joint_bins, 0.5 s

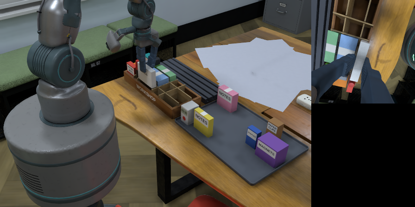R joints 3 21 132 1 28 -74, 417 -20 890, -1 1 -100, -93 36 1, 20. Torso joints 162. Base. Camera -513 -756 1556, 66 48 -58, 57 -82 -3

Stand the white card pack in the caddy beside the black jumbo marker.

128 134 128 128 122 128 47 128 128 128 128
